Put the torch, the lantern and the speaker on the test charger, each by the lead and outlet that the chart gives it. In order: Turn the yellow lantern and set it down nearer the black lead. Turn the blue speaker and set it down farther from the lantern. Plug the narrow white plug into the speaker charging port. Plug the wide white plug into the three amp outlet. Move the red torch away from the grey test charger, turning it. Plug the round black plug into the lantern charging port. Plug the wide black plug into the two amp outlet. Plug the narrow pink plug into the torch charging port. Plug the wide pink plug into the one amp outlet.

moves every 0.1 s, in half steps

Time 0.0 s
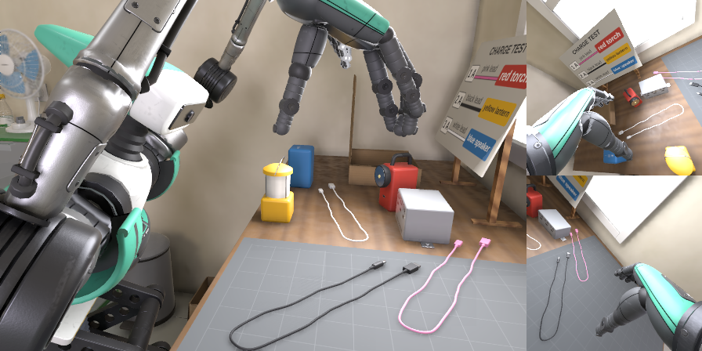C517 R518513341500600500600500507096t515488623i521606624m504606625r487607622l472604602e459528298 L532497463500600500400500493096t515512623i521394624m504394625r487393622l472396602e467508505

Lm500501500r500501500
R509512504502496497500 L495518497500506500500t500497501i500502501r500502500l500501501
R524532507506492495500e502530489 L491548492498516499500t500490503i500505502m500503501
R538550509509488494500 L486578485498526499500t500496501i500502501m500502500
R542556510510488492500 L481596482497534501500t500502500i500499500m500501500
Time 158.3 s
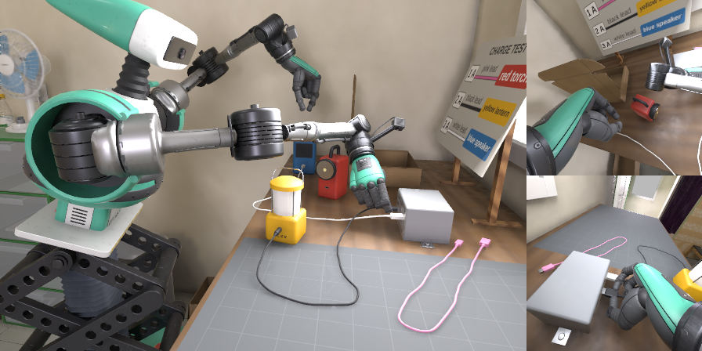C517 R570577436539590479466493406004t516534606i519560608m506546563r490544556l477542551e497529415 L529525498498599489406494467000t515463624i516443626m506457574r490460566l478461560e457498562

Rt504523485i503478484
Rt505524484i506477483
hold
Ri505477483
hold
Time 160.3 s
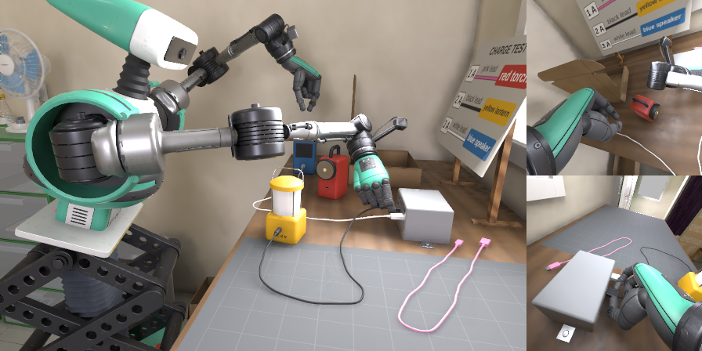C517 R572577436539590482471493405005t517533606i518561609m506546563r490544556l477542551e497529415 L529525498498599489406494467000t515463624i516443626m506457574r490460566l478461560e457498561

Rt500498500i500502500
Rt500497500i500503500
Rt500494500i499506500m500499502r500499501l500499501
Ri499507499m500499505r500497503l500499503
Rm500500506r500496505l501499504
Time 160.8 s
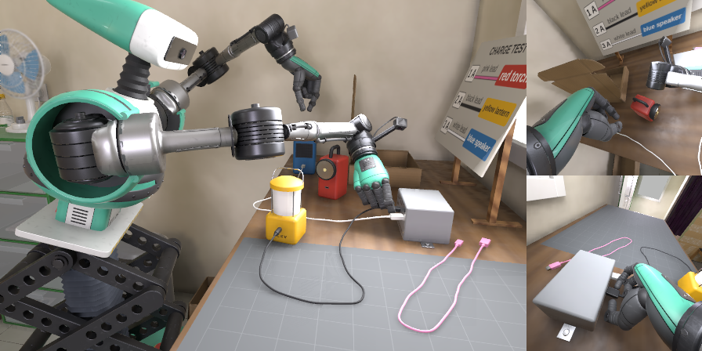C517 R572577436539590482471493405013t517527606i517566607m506544566r490541558l477541553e497529415 L529525498498599489406494467000t515463624i516443626m506457574r490460566l478461560e457498562

Ri499505500m500500506r500499506l501498506
Rm500500505r500500504l501499503
R501496503m500499504r500499503
R499490504m500499503r500500502l500500502
R494480505i500499500r500500502
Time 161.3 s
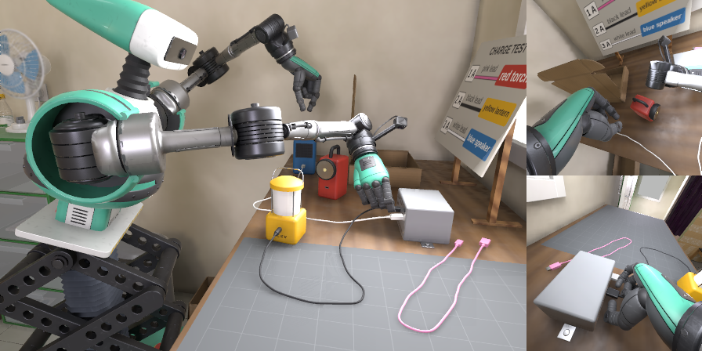C517 R572576436539590482471493405015t517527606i517570608m506544573r490540564l478540558e497528415 L529525498498599489406494467000t515463624i516443626m506457574r490460566l478461560e457498561

R488472504i500498500r500500502
R482466505i500497500r500500502l501500501
R479466505i500498500
R485476504l501499501
hold
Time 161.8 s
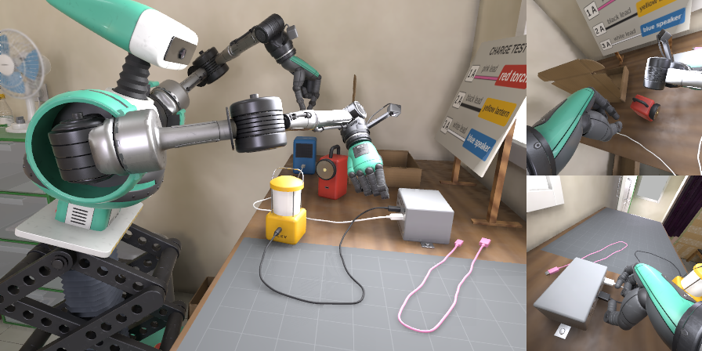C517 R568569437539590482471494404013t517527606i517567608m506543574r490540566l479539560e498524412 L529525498498599489406494467000t515463624i516443626m506457574r490460566l478461560e457498561

hold
hold
R495476482501494506500t499494500i499506500e501472474
R488456460500486510500t498488501i498511500e501450442
R483454433501478516500t497484508i498515508e495432409
R478474416502472521500t499489508i499511509e488438394
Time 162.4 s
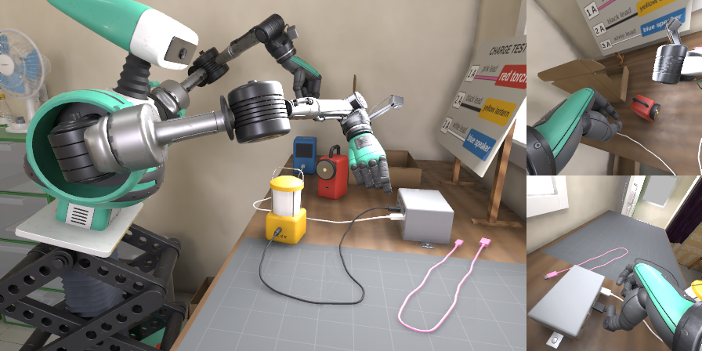C517 R566563431536592486480492402030t515516609i515578610m506544574r490540566l479539560e498516402 L529525498498599488406494467000t515463624i516443626m506457574r490460566l478461560e457498562

R474490407502470526500e482456388
R474496407500468524500t500498502e477472389
R475502410500468524500
R475506410499468523500
R475508412500466522500
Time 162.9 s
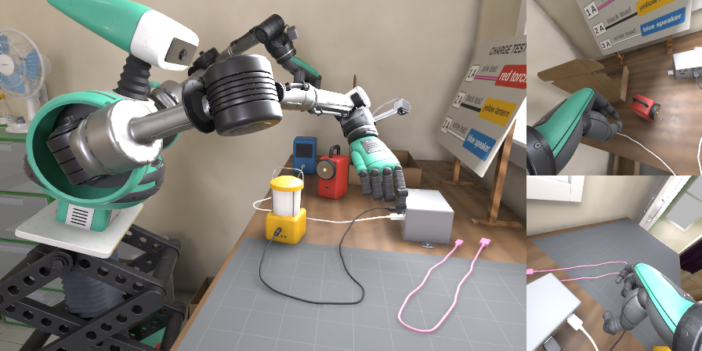C517 R560563408519598494509492401039t515510615i515584617m506544574r490540566l479539560e492509375 L529525498498599489406494467000t515463624i516443626m506457574r490460566l478461560e457498562

R475510412500466522500
R476510415501468523500
R478508419500468522500
R479508425500468522500
R481506429500468524500
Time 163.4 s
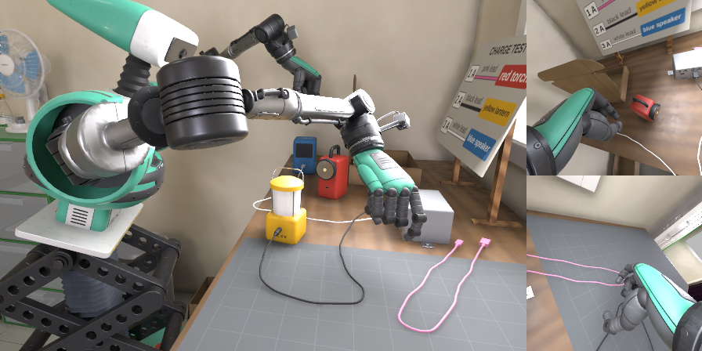C517 R553566387502600497539497408039t515510615i515584617m506544574r490540566l479539560e481510354 L529525498498599488406494467000t515463624i516443626m506457574r490460566l478461560e457498562

R483502430500468524500
R483502433500468524500
R484502435499468523500e465502466
R483506440496470524500
R486514449495474521500
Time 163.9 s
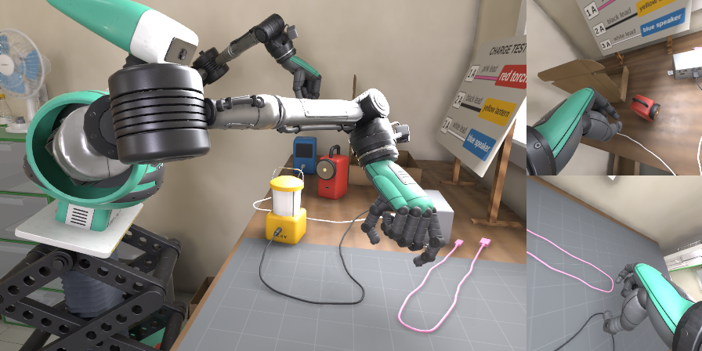C517 R549567371481598494562507422039t515510615i515584617m506544574r490540566l479539560e472511344 L529525498498599489406494467000t515463624i516443626m506457574r490460566l478461560e457498562

R490524459497478518500
R494528474499486512500
R496526485
R498516496499498502500
hold
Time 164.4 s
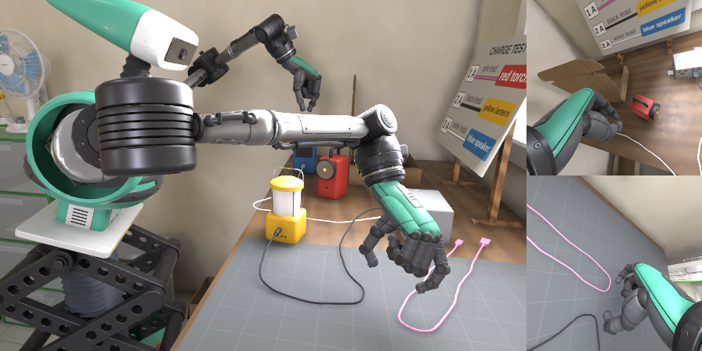C517 R547572364473596490569512429039t515510615i515584617m506544574r490540566l479539560e470514342 L529525498498599489406494467000t515463624i516443626m506457574r490460566l478461560e457498561

hold
hold
R500508500
R499518502
R499530502
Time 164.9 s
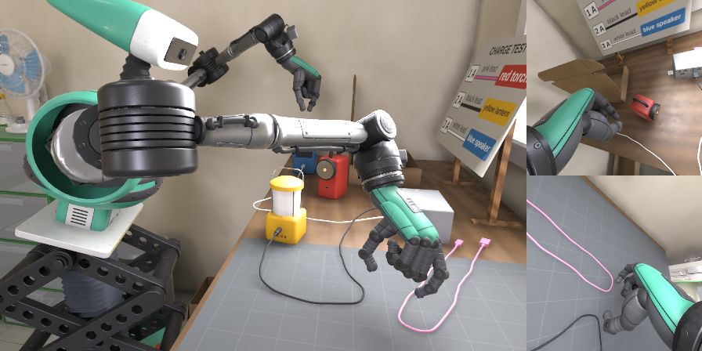C517 R547575365473596490569512429039t515510615i515584617m506544574r490540566l479539560e470515342 L529525498498599489406494467000t515463624i516443626m506457574r490460566l478461560e457498561

R499536502
R499540502
R501538503499500497500
R499528502
R498520499
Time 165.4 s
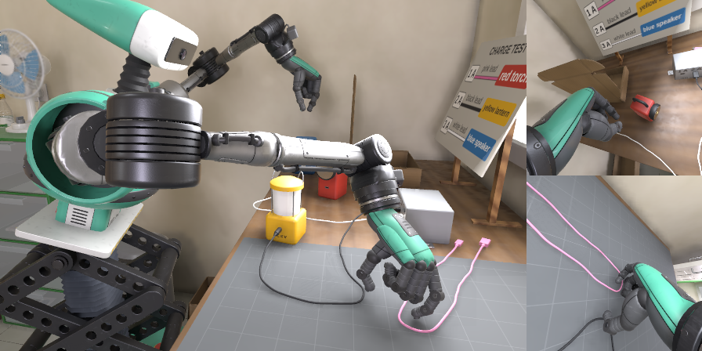C517 R547584365474596490569511429039t515510615i515584617m506544574r490540566l479539560e471517342 L529525498498599489406494467000t515463624i516443626m506457574r490460566l478461560e457498561

R497510498500500500500
R495506494
R487506486
R479506478i499501500
R472506471
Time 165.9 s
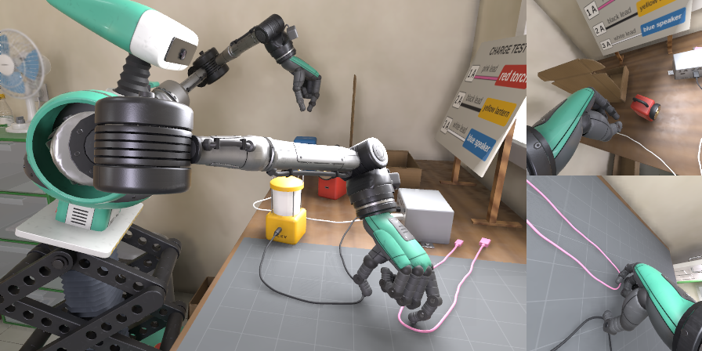C517 R545584363475596489570510429039t515510615i515583616m506544574r490540566l479539560e469518340 L529525498498599488406494467000t515463624i516443626m506457574r490460566l478461560e457498562

R468506466
R462506459
R459504454i500502501
R455504452
R455504449i500503501
